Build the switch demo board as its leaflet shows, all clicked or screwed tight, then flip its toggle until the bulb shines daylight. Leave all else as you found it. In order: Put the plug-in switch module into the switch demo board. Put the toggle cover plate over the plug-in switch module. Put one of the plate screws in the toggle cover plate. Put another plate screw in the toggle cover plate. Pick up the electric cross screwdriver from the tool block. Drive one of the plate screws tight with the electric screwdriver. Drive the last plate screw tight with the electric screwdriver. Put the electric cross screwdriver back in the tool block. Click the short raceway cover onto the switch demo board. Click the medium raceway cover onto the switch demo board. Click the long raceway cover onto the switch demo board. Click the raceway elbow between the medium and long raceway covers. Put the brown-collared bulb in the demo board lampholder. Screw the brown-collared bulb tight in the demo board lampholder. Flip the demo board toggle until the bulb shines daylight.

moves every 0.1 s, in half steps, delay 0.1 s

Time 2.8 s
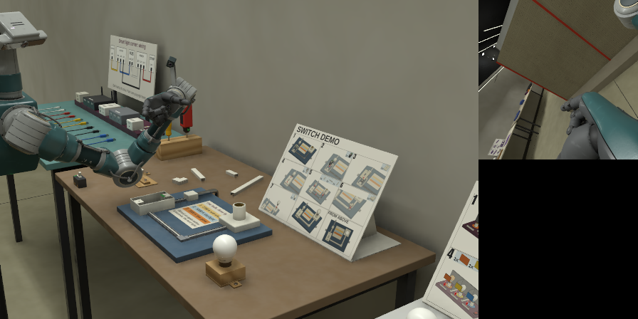C518 R454579615539497408410518461072t515488623i516605624m506544574r490540567l479539562e410642678

R481468513487502483500
R475460519481504477500e504500496
R471454522478504471500e506498494
R466448528476504467500e509498490
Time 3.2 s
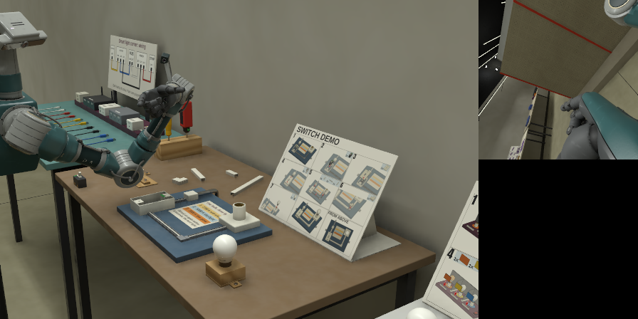C518 R450571618535482408412527461072t515488623i516605624m506544574r490540567l478539560e411642677

R460442534472504462500e511498489
R452438541466504458500e511500489
R445438549463502452500e511502487
R437438554461502448500e511500485
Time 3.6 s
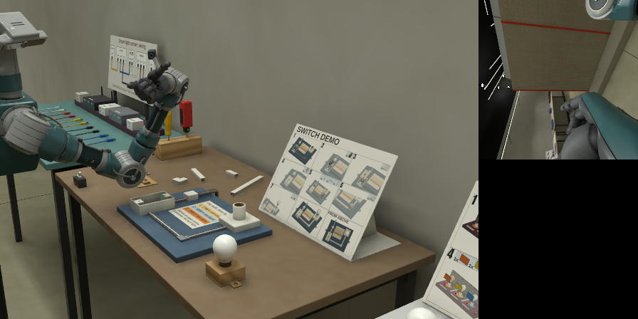C518 R441557626523453415422543455072t515488623i516605624m506544574r490540567l478539560e412642675

R428442562457502445500e511500485
R422446572451500441500e511502483
R415454579448498437500e513502481
R409462587444496435500e515500481
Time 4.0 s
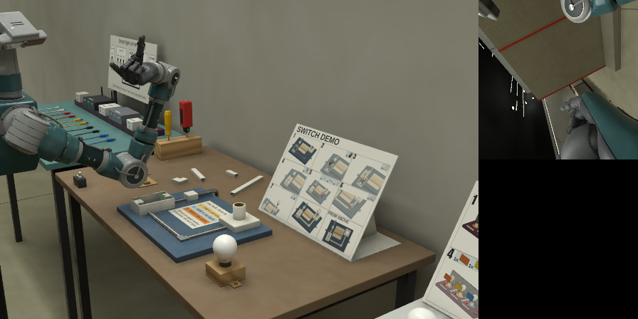C518 R424544641495424436443555439072t515488623i516605624m506544574r490540567l478539560e415642672

R402474592440494432500e515500479
R398488598436490430500e515500477
R394502602430488430500e516500473
R392512606424484431500e518498471
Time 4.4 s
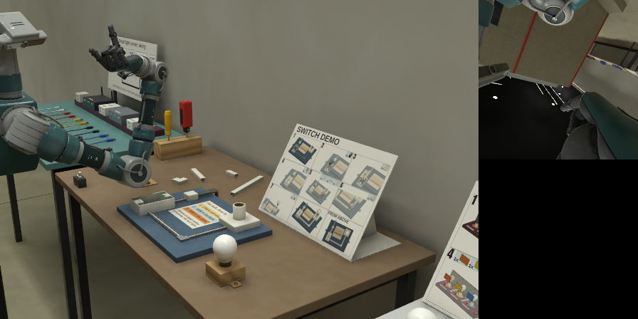C518 R399540666450417477479538410072t515488623i516605624m506544574r490540567l478539560e418642667

R396520606416478435500e522496469
R404520603411472447500
R416514597406468464500
R430504600403470482500e528484460
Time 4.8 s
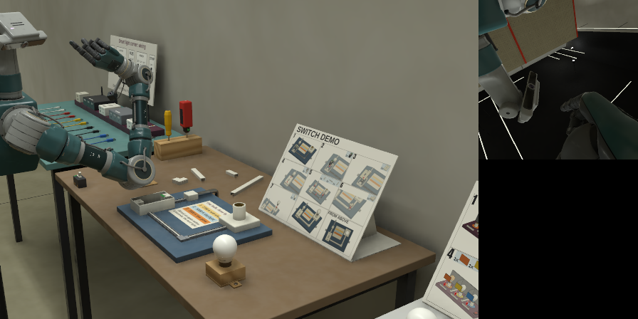C518 R379544686423437507502487401072t515488623i516605624m506544574r490540567l478539560e421641663

R448498607402474498500e531478458
R463500616403484510500e528476460
R475512625407496517500e526476463
R482526629411506515500e524476469
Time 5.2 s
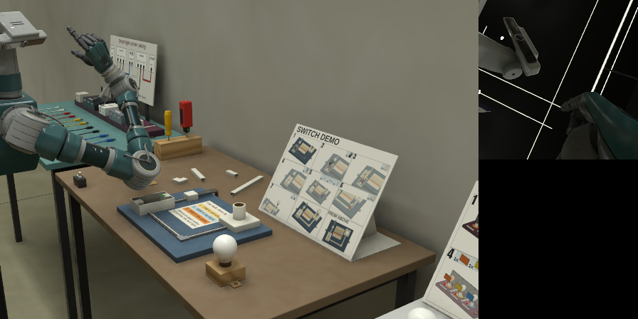C518 R369545711419452533518425436072t515488623i516605624m506544574r490540567l478539560e427636656

R488542634415514509500e519476479
R490556632420522501500e517472487
R493566624426528494500e514470493
R495572612435530482500e512468501
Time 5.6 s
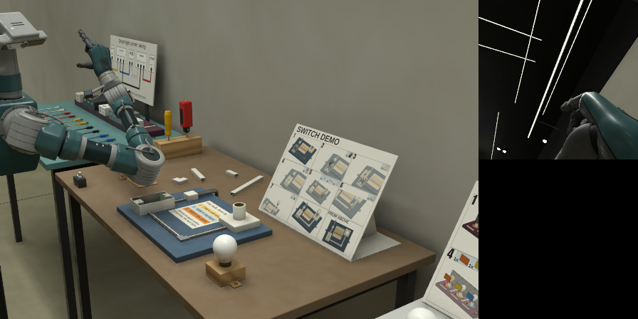C518 R367556741426479564518402489072t515488623i516605624m506544574r490540567l478539560e431631652

R496576598442530471500e510466509
R499574582448528461500e507464514
R496568562455520453500e505464518
R495562544459512448500e503462522
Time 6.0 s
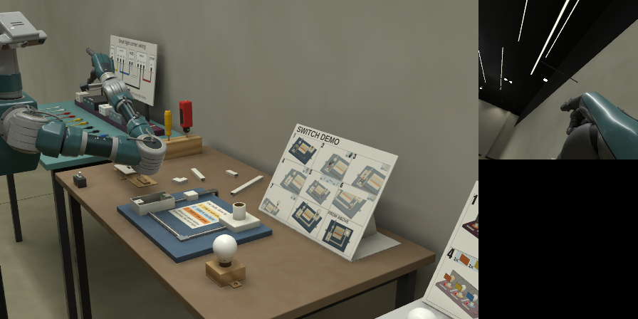C518 R367574761442524578497404528072t515488623i516605624m506544574r490540567l478539560e433623653

R490558525463502442500e503458524
R486554507469494442500e501458524
R482548491473484442500e499460524
R481542479475476444500e496458526
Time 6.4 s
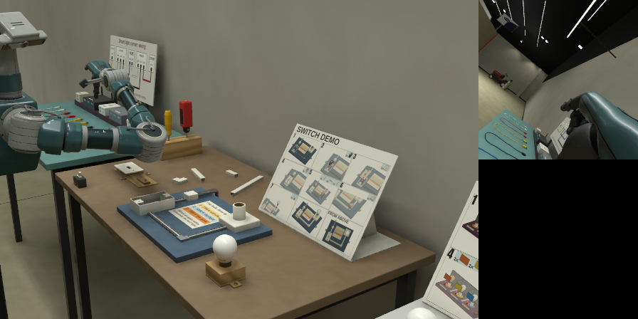C518 R366589765460564566460423550072t515488623i516605624m506544574r490540567l478539560e434615658

R482536467477468447500e497462522
R482530457481464451500e495462522
R483524449483458455500
R485516445484454457500
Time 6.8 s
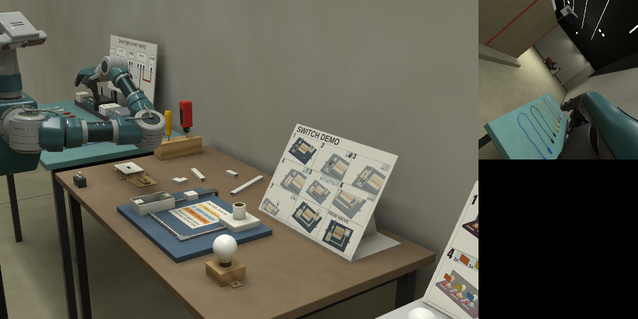C518 R364597756476585547424454545072t515488623i516605624m506544574r490540567l478539560e433607663

R489508443488450461500
R491504441490448467500e493468518
R495500442492450473500
R497496444493450476500
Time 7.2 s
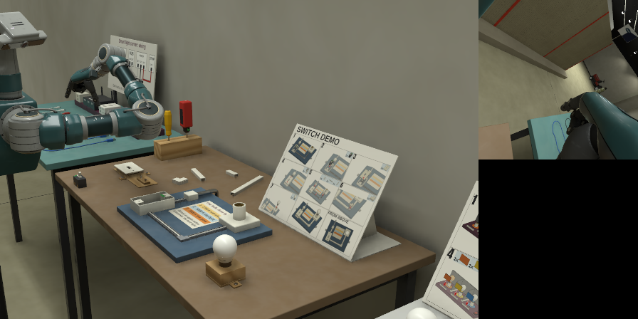C518 R363599743486593533403480514072t515488623i516605624m506544574r490540567l478539560e432600667

R499492448495452480500e491476516
R501488452495454484500e493472510
R501488456495456488500e494472508
R502488462497460490500
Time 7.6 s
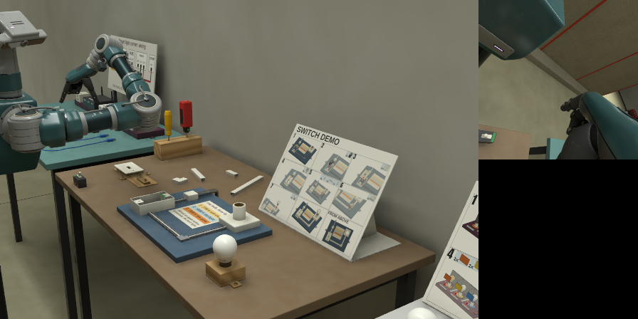C518 R363598731489596526402494479072t515488623i516605624m506544574r490540567l478539560e430594669

R504488466496464492500
R504490470496468494500e493488510
R501490476498474494500e496482504
R501490482498478496500e496486504
